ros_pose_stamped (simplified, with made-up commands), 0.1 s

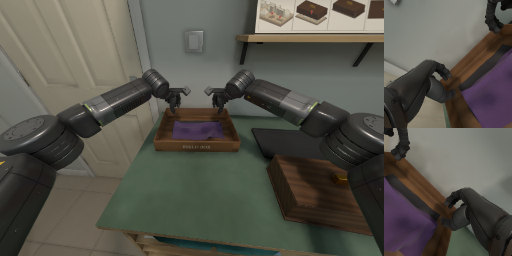R 753 -128 113, 24 -1 -97, 95 18 24, 32, tips 15 23 124, 24 71 125, 7 71 125, -10 40 66, -21 39 59. L 755 84 115, 25 0 -97, -95 22 -24, 33, tips 15 -23 124, 23 -71 125, 7 -71 125, -10 -40 66, -21 -39 59. Base. Head 0 26. Camera 178 0 411, 81 0 -59, 0 -100 0
right_pose: {position: {x: 0.7532, y: -0.1282, z: 0.1129}, orientation: {x: 0.636, y: 0.762, z: 0.075, w: 0.096}}
right_gripper: {position: 0.0324}
right_thumb: {thumb_x: 0.0151, thumb_y: 0.0234, thumb_z: 0.1244}
right_index: {index_x: 0.0239, index_y: 0.0708, index_z: 0.1250}
right_middle: {middle_x: 0.0068, middle_y: 0.0708, middle_z: 0.1249}
right_ring: {ring_x: -0.0099, ring_y: 0.0399, ring_z: 0.0658}
right_little: {little_x: -0.0213, little_y: 0.0391, little_z: 0.0593}
left_pose: {position: {x: 0.7552, y: 0.0840, z: 0.1145}, orientation: {x: -0.621, y: 0.774, z: -0.079, w: 0.096}}
left_gripper: {position: 0.0326}
left_thumb: {thumb_x: 0.0152, thumb_y: -0.0231, thumb_z: 0.1240}
left_index: {index_x: 0.0234, index_y: -0.0706, index_z: 0.1252}
left_middle: {middle_x: 0.0065, middle_y: -0.0707, middle_z: 0.1250}
left_ring: {ring_x: -0.0099, ring_y: -0.0400, ring_z: 0.0660}
left_little: {little_x: -0.0215, little_y: -0.0392, little_z: 0.0594}
base: {forward: 0.0000, left: 0.0000, turn_left: 0.000}
head: {pan: 0.001, tilt: 0.449}

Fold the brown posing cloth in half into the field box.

right_pose: {position: {x: 0.7301, y: -0.1315, z: 0.1267}, orientation: {x: 0.636, y: 0.762, z: 0.076, w: 0.098}}
right_gripper: {position: 0.0323}
right_thumb: {thumb_x: 0.0151, thumb_y: 0.0230, thumb_z: 0.1238}
right_index: {index_x: 0.0233, index_y: 0.0710, index_z: 0.1246}
right_middle: {middle_x: 0.0068, middle_y: 0.0709, middle_z: 0.1250}
right_ring: {ring_x: -0.0100, ring_y: 0.0399, ring_z: 0.0659}
right_little: {little_x: -0.0207, little_y: 0.0395, little_z: 0.0591}
left_pose: {position: {x: 0.7336, y: 0.0886, z: 0.1290}, orientation: {x: -0.620, y: 0.774, z: -0.079, w: 0.097}}
left_thumb: {thumb_x: 0.0155, thumb_y: -0.0226, thumb_z: 0.1244}
left_index: {index_x: 0.0233, index_y: -0.0705, index_z: 0.1252}
left_middle: {middle_x: 0.0065, middle_y: -0.0705, middle_z: 0.1249}
left_ring: {ring_x: -0.0099, ring_y: -0.0400, ring_z: 0.0658}
left_little: {little_x: -0.0208, little_y: -0.0389, little_z: 0.0586}
base: {forward: 0.0000, left: 0.0001, turn_left: 0.000}
